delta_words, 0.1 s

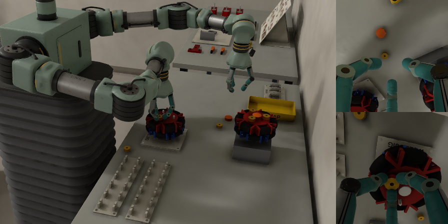R -15 715 1223, 0 100 0, 53 0 85, 18, tips 0 -17 146, 14 8 146, -16 9 146. L 280 652 1347, 0 100 0, 98 0 -21, 38, tips 0 27 147, 23 -14 147, -24 -14 147. Base. Camera 1651, 1 50 87, 100 -2 0

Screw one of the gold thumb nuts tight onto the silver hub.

R right 0 cw 19 close 15t500513494i483494491m516487490 L right 0 tipaway 0t500500499i500500500m500500500 B500500500
